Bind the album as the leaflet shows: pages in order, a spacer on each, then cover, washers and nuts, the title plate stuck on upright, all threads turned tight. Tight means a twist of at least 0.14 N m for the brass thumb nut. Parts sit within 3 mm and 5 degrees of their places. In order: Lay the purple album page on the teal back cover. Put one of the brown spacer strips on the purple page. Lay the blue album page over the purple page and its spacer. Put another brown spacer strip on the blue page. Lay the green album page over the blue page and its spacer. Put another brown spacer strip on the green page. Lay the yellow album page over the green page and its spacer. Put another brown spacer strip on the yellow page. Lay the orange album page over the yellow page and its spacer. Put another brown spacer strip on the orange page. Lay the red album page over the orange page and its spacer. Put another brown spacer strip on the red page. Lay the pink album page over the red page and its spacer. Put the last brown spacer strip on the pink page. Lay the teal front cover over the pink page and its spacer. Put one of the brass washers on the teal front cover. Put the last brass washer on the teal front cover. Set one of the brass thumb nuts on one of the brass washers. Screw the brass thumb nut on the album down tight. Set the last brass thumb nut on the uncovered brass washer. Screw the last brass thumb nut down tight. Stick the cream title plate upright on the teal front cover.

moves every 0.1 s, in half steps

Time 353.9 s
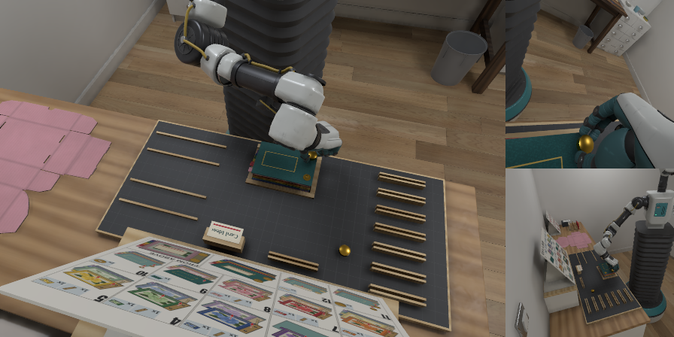C558 R535666361500600500578500563018t515528625i524561626m506561625r490540565l478539559e471618406

Rt501516495i499492497
R501496503500506500500t501515496m500493498r500500497l501501497
R502496501498544499500m500493497r500500497l501500497
R502496501497584501500r500500497l500500498
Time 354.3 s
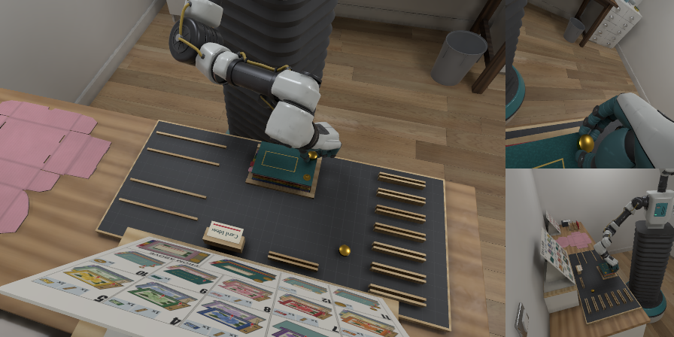C558 R535666361500600500588500548017t515529625i524560625m507561625r491540561l479539555e468618407

R499496502497604501500r500500497l500500498
R500496500500604500500t501516495i498492497m499493497r500500497l500500498
R502496501499598497500t502519494i498490497m499491496l500501498
R504496500499596497500t503520494m499490496r499501498l500501498
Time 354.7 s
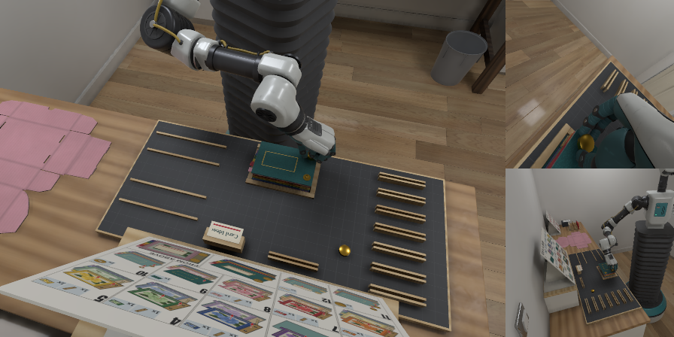C558 R535666361500600500598500482016t515529624i525560625m506561625r491540558l479540553e452614414

R504496501498594499500t503519494
R504496500500598500500l500501499
R503496499500604500500r500501499
R503496499499612502500
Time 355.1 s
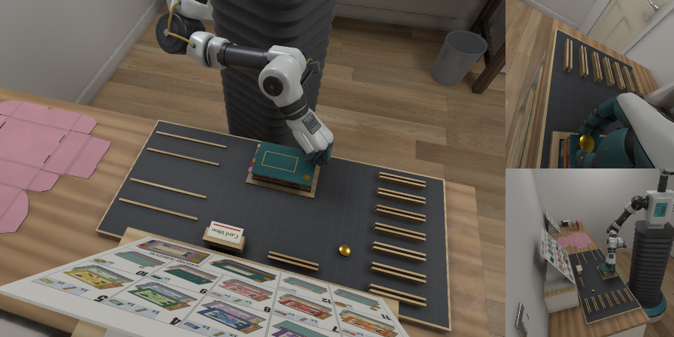C558 R535666361501600501567500426016t515529624i525559625m506560625r490541557l478541551e455625427

R501496498499620502500
R501498498499624502500r500502499l500501499
R500498500499624502500
R500500500501624503500
